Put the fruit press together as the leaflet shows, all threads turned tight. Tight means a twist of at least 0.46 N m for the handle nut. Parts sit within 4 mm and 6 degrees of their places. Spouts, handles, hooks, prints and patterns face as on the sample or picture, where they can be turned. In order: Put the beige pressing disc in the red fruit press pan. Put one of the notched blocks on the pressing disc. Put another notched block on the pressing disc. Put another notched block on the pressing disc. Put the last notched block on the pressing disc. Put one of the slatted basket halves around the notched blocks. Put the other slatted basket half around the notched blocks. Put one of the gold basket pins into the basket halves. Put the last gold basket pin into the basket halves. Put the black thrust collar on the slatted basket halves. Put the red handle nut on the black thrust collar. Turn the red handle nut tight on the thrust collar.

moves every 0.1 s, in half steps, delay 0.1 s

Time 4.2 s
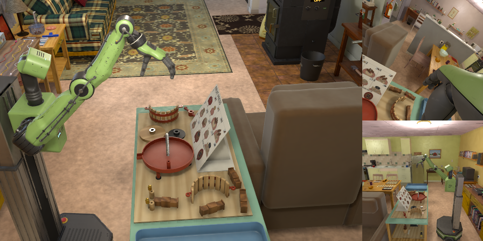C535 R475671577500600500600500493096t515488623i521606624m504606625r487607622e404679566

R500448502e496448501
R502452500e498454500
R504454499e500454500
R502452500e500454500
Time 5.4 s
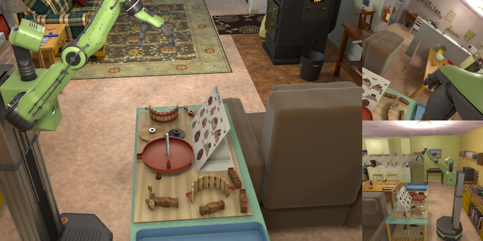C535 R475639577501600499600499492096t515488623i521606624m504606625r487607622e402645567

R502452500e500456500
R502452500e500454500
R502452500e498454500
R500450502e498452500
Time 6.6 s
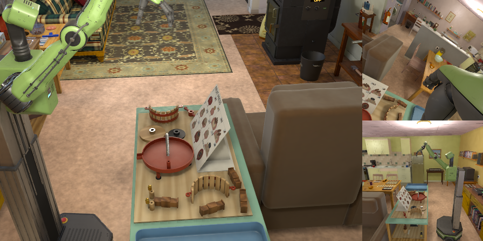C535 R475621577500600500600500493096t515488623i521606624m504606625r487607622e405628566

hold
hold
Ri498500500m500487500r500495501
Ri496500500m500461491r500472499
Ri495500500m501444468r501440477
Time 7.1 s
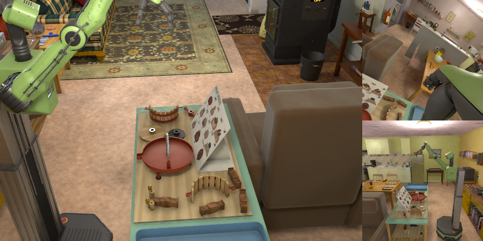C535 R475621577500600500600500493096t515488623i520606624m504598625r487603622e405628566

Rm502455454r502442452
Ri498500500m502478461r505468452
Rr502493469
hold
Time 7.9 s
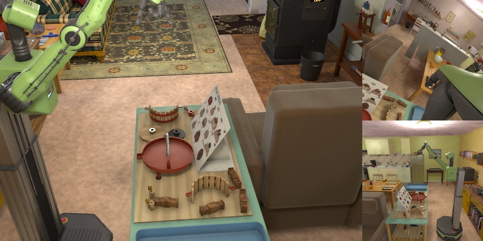C535 R475621576500600500600500492072t515488623i515606624m506544575r490540567e405628566

R498498498 B500500468
B500500456
R497498493 B500500446
B500500438
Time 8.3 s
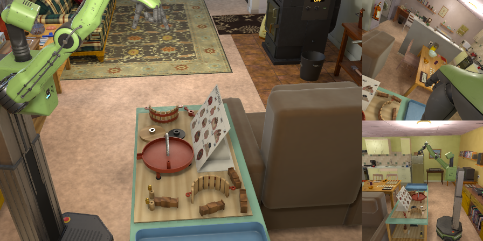C535 R472621562500600500598500483072t515488623i515606624m506544575r490540566e402628560

B500500431
R500500500 B500500425
B500500421
B500500419
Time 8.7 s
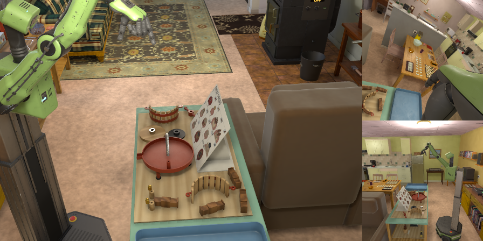C535 R459621529500600500592500460072t515488623i515606624m506544575r490540566e389628542

B500500419
B500500420
B500500423
B500500428
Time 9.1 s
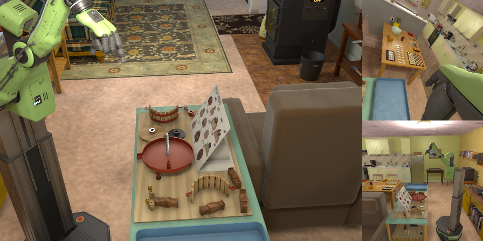C535 R439621500500600500580500440072t515488623i515606624m506544575r490540566e374628530

B500500435
B500500443
B500500452
B500500463
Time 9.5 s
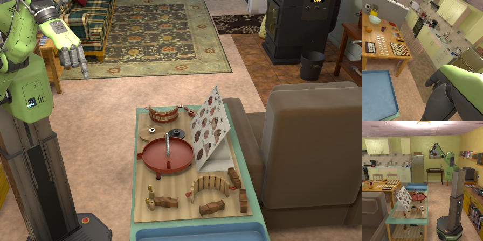C535 R422621484500600500570500428072t515488623i515606624m506544575r490540566e364628524

R504500502 B500500474
B500500486
R505500504 B504500496
B515500500
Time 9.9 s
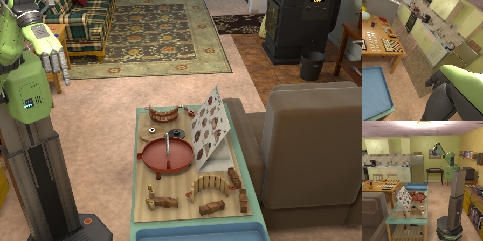C535 R414621478500600500565500424072t515488623i515606624m506544575r490540566e358628521

B530500501
B544500500
B554500500
B558500500
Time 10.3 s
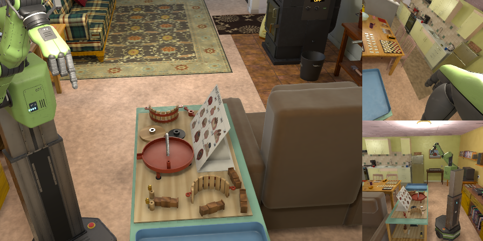C535 R425621466500600500565500424072t515488623i515606624m506544575r490540566e369628509

B557500500
B551500500
B540500500
B524500500
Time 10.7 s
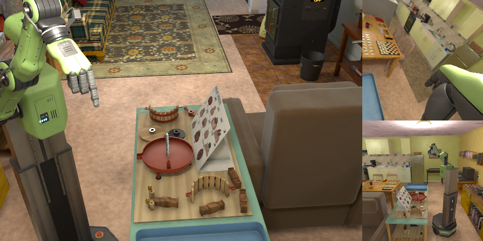C535 R439622450500600500565500424072t515488623i515606624m506544575r490540566e380628495

hold
B501500504
B499500509
B500500516
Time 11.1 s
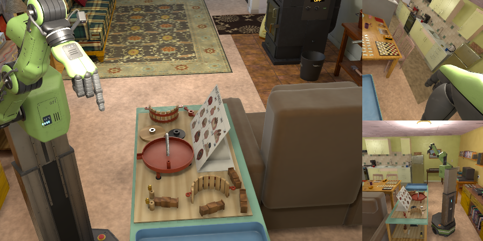C535 R441621448500600500565500424072t515488623i515606624m506544575r490540566e384628490

B500500522
B500500528
R504502500 B500500533
B500500539
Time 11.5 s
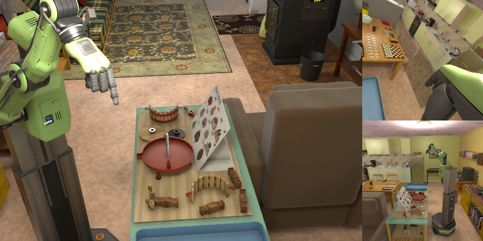C535 R451622455500600500571500430072t515488623i515606624m506544575r490540566e391628493

B500500544
B500500549
B500500554
B500500559
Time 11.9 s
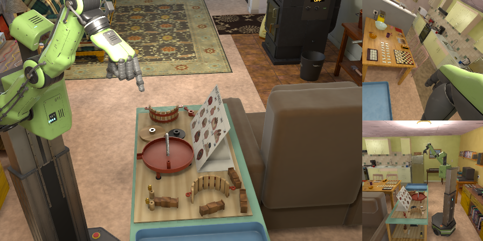C535 R463621468500600500579500439072t515488623i515606624m506544575r490540566e398628498

R501500502 B500500564
B500500567
B500500571
R500500502 B500500575
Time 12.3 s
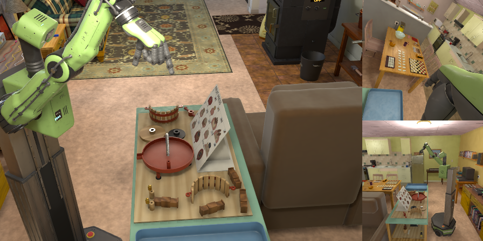C535 R483621494500600500590500457072t515488623i515606624m506544575r490540566e414628510

B500500578
B500500581
B500500583
B500500585
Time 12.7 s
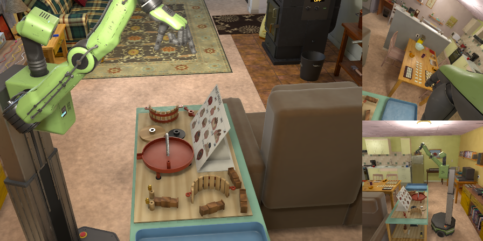C535 R496621522500600500597500476072t515488623i515606624m506544575r490540566e423628521

B500500587
R500498502 B500500589
B500500589
B500500589
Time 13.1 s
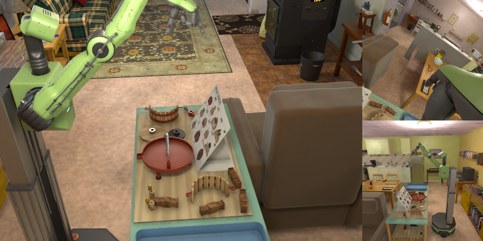C535 R503621559500600500600500501072t515488623i515606624m506544575r490540566e433628540

B500500590
B500500590
B500500589
B500500587
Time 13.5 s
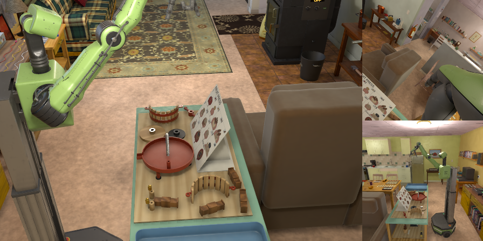C535 R500621603500600500595500530072t515488623i515606624m506544575r490540566e438628567

B500500585
B500500583
R498500499 B500500581
B500500579
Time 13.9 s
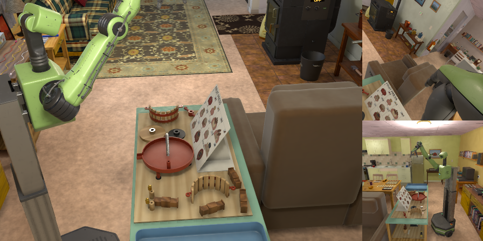C535 R489621633500600500587500550072t515488623i515606624m506544575r490540566e437628583

B500500575
B500500572
B500500568
B500500564
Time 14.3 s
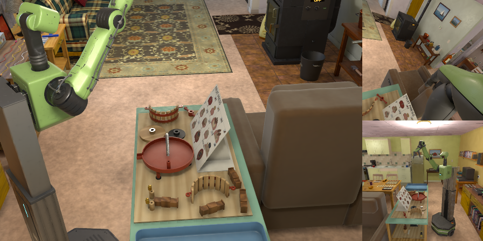C535 R472621661500600500574500567072t515488623i515606624m506544575r490540566e432628601

B500500559
B500500554
R502500499 B500500549
B500500544
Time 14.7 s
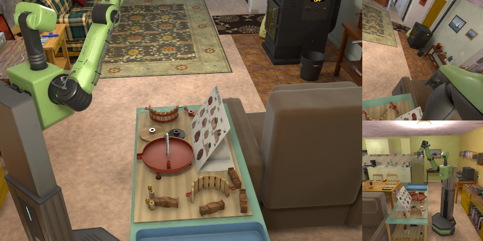C535 R455621680500600500561500579072t515488623i515606624m506544575r490540566e425628614

R501498497 B500500539
B500500534
B500500528
R502500499 B500500522
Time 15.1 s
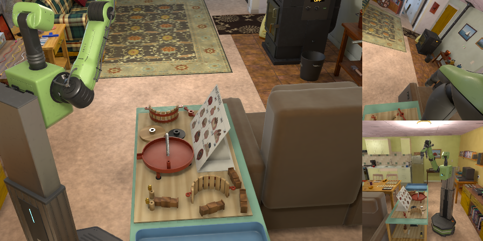C535 R442621690500600500552500585072t515488623i515606624m506544575r490540566e420628622

B500500516
R503500497 B500500510
R501500498
hold
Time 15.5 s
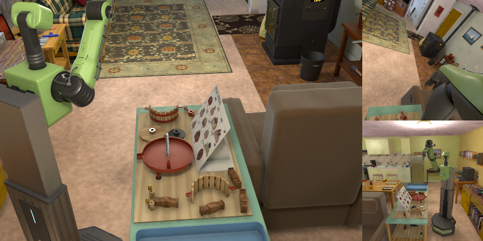C535 R438621693500600500549500587072t515488623i515606624m506544575r490540566e417628625

hold
R500500500 E492504
E469517
E436535
E403554
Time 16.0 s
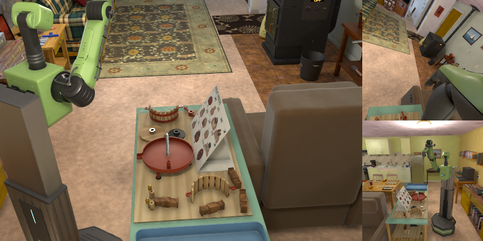C535 R438621693500600500549500587072t515488623i515606624m506544575r490540566e417628625

E380567
E372571
E381565
E407551
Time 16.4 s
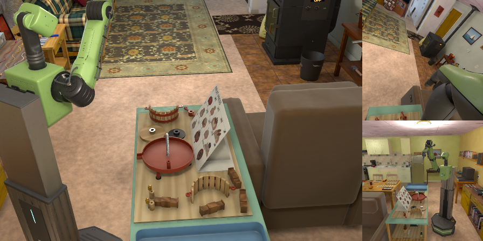C535 R438621693500600500549500587072t515488623i515606624m506544575r490540566e417628625

R497500500 E443531
hold
hold
hold
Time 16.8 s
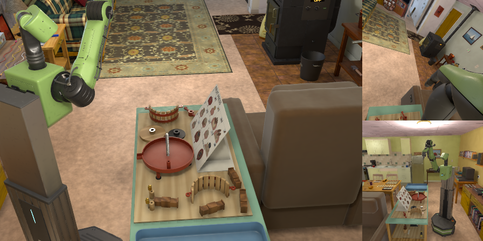C535 R438621693500600500549500587072t515488623i515606624m506544575r490540566e417628626

hold
hold
hold
R509522512498500503500t500505501i500496501
R521550524495500504500t500512501i500489501
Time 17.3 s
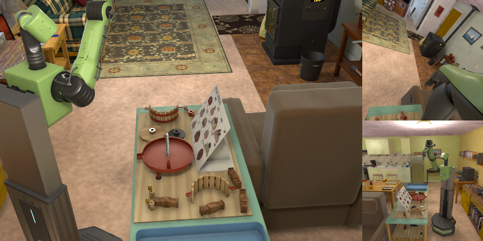C535 R438622694500600500549500587070t515489623i515604624m506544575r490540566e418629626

R531578537493500508500t500512501i500488501
R535592542492502509500t500513500i500487500
R534602541494502510500t500512500i500487500
R528602535495502509500t500508500i500494500
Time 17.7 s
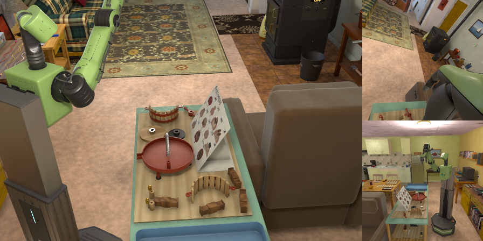C535 R444641702493600495549508587045t515506624i515587625m506544575r490540566e424644635

R525604529497504510500t500513500i500487500m500500498r500500499
R525606524497504510500t500503500i500496500m500500499r500500501
R524608522498504508500t500509499i500490499r500500499
R524608519498504508500t500499500i500502500m500500501r500500501
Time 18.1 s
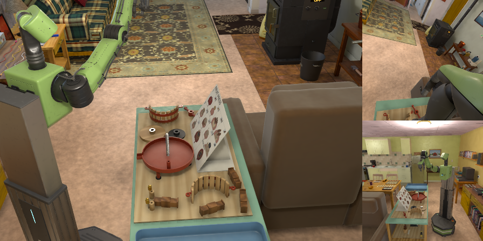C535 R449660707487599493551513585032t515514624i515578625m506544573r490540566e428659640

R521610512500506507500
R518610509500508507500
R516610505500508507500
R514610499503508507500
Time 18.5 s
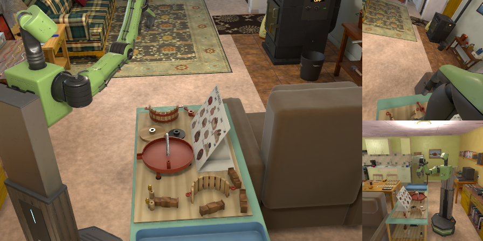C535 R453683709481598493554516583033t515514624i515580625m506544574r490540567e431680643

R513612494504508505500
R512612491504510505500
R510610487504510505500
R510610483507512504500
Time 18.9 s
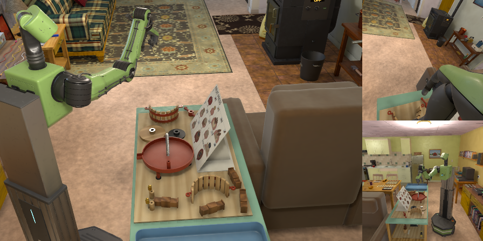C535 R455706708477597498558515580033t515514624i515580625m506544574r490540567e432703641

R508610479508512502500
R506610475508512502500
R505608473508512502500
R506608471509512501500
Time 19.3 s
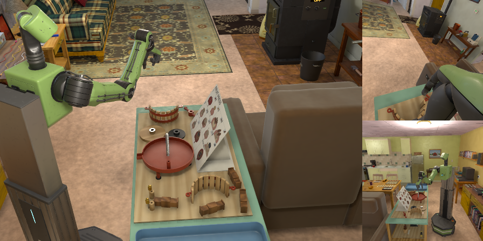C535 R457732703475597506566512574033t515513624i515580625m506544574r490540567e429729630

R505608468510514499500
R505608465512514500500
R503606464512514500500
R501606463510512499500
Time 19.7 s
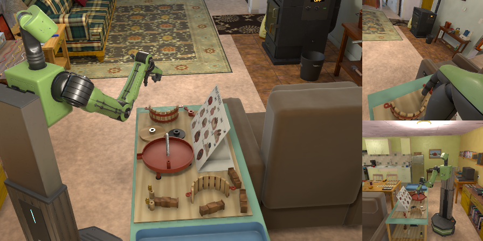C535 R458752698476596515572507569033t515513624i515580625m506544574r490540567e425743620

R500606461511512497500
R501606459511512497500
R500606458511512497500
R498604457511510497500
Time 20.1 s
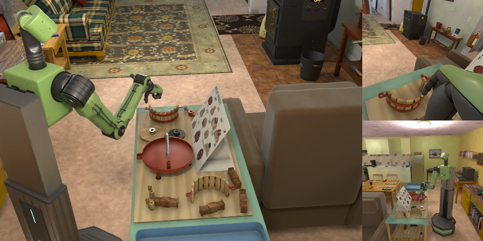C535 R458774690479595525578501563033t515513624i515580625m506544574r490540567e419757604

R496604456510510499500
R495600457508508498500
R494588464505506499500
R495570474505504499500
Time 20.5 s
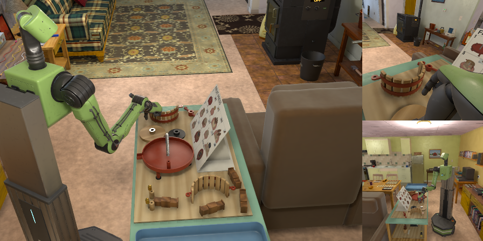C535 R457797680482593533582495558033t515513624i515580625m506544574r490540567e412766585

R498540485
hold
hold
hold
R502516501
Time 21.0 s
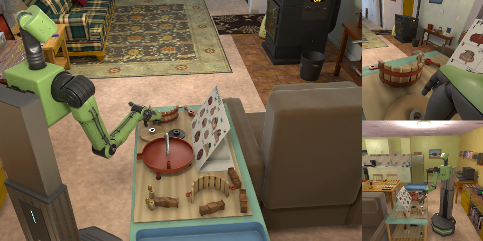C535 R457803678483592534582494557033t515513624i515580625m506544574r490540567e411767582

R500534500
R500540500
R500536500
R500530500
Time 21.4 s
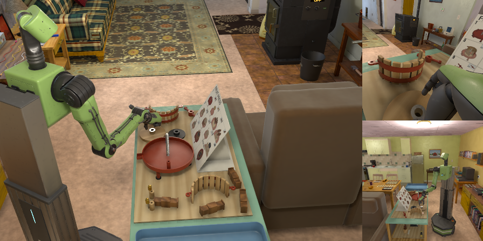C535 R457808679483592534582494557033t515513624i515580625m506544574r490540567e411767582

R500526500
R500520500
R500518500
R500510500
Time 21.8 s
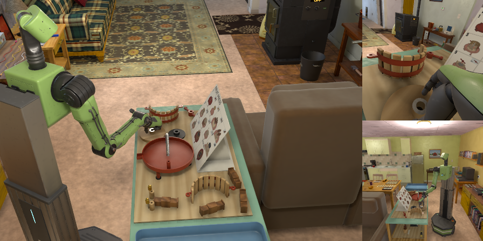C535 R457814679483592534582494557033t515513624i515580625m506544574r490540567e411767582

hold
hold
Rt500505500i500495500
hold
Rt500505500i500495500
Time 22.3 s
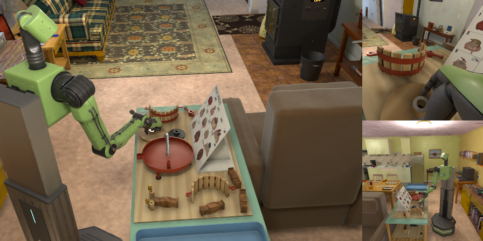C535 R457815679483592534582494557032t515514624i515579625m506544574r490540567e411767582

Rt500504500i500495500
Rt500504500
Rt500504500i500496500
Rt500504500i500496500
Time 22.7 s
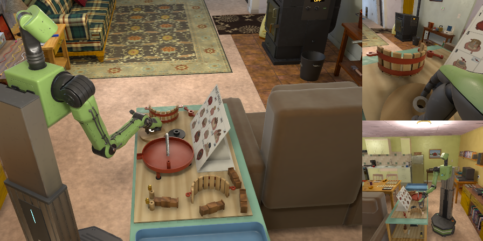C535 R457815679483592534582494557023t515520624i516572625m506544574r490540567e411767582

Rt500504500i500496500
Rt499505500i499495500
Rt499505500i499501500
Rt501508498i501492498r500500499
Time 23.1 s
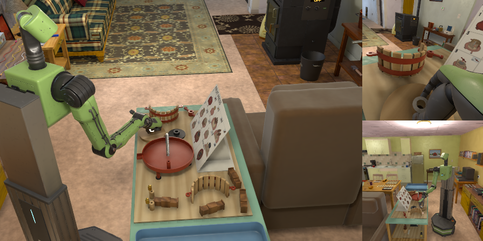C535 R457815679483592534582494557017t515525625i515570626m506544574r490540567e411767582

Rt503525492i504475491m500500497r500500497
Rt505538482i507460481
Rt505542480i507458478m500500497r500500497
Rt505542480i507458478m500500497r500500497
Rt505541480m500500497r500500497
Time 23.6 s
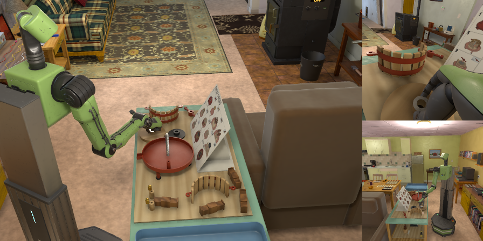C535 R457815679483592534582494557013t515528624i516568625m506544571r490540563e411767582

Rm500500497r500500497
Rm500500497r500501497
hold
R500492500i507457477m500500497r500501497
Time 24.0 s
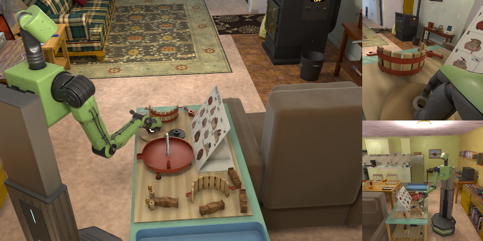C535 R457815679483592534582494557012t515529624i516568625m506544567r490541559e411767582

R500482500
R501466498m500500497r500501498
R501450498
R501432487500502500500
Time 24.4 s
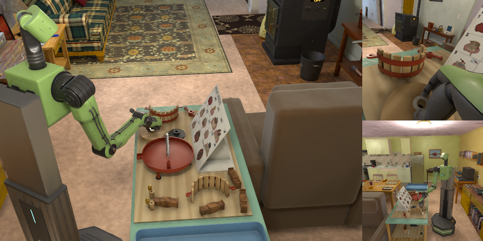C535 R457812678483592534582494557012t515528624i516568625m506544564r490542557e411767582

R502416469499506502500
R502408454498510503500
R502402450498510503500
R502398450499510502500
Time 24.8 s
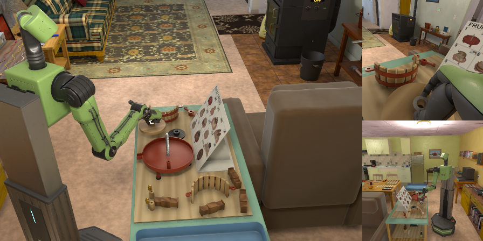C535 R458796673483592534584495553012t515528624i516568625m506544563r490542556e412768578

R500396453500510500500
R500398453500510500500
R498398452500510500500
R498410452501510498500
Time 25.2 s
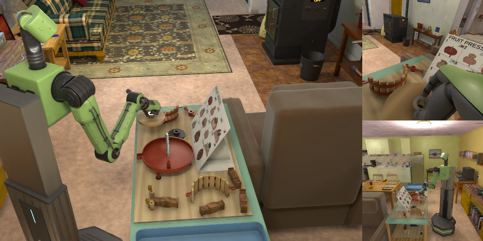C535 R458775663486593535588496547012t515528624i516568625m506544563r490542556e416767575

R496430456501508498500
R496456467501506498500
R497480486
hold
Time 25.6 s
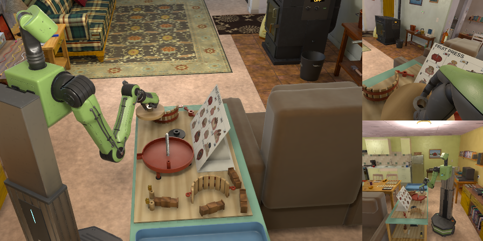C535 R458760654490592537591494541012t515528624i516568625m506544563r490542556e421766573

hold
hold
R498498499
R499498497
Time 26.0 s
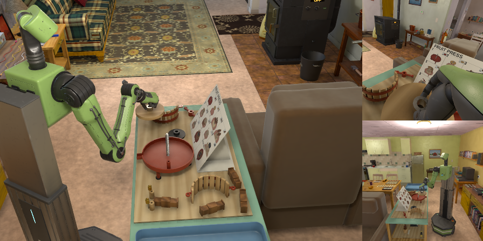C535 R458760654490592537591494541012t515528624i516568625m506544563r490542556e421766573

B500500491
B500500476
R501498498 B500500457
R502498497500502500500 B500500442
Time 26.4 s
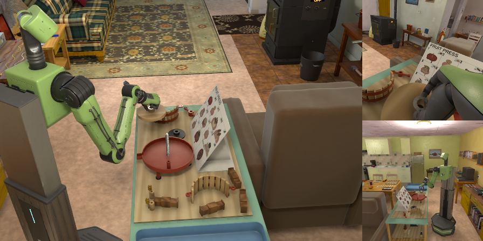C535 R461760649491593537593494537012t515528624i516568625m506544563r490542556e422766571

R500498496 B500500433
B500500431
R498498499500500500500 B500500434
B500500442
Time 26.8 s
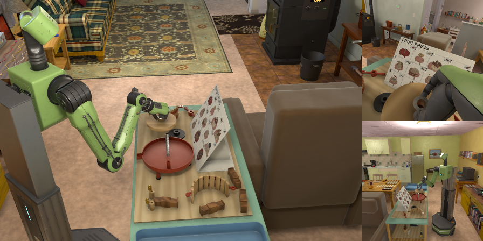C535 R475760627498592538598494518012t515528624i516568625m506544563r490542556e421766558

B500500455
Rt507540480i508457478m500501500r500501500 B500500473
R500498502
R499498504
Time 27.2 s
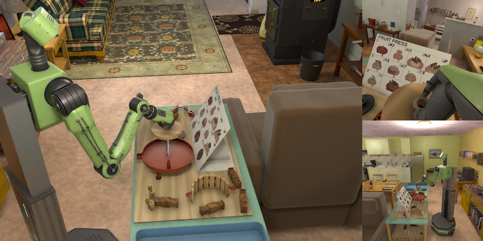C535 R480760612503592538600494507013t517528624i515568625m506545563r490543556e419766549

hold
Rt502540480
R498496500
hold
